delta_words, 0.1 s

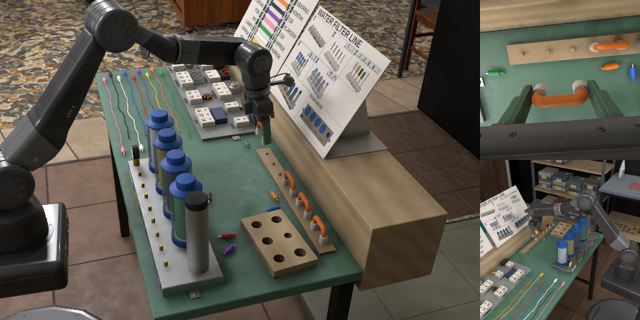R 81 813 1346, 14 99 5, 29 0 -96, 72. Base. Camera 957, 1 56 83, 100 -2 0

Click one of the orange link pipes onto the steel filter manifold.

R left 31 up 25 near 8 tipaway 0 close 10 B500500500
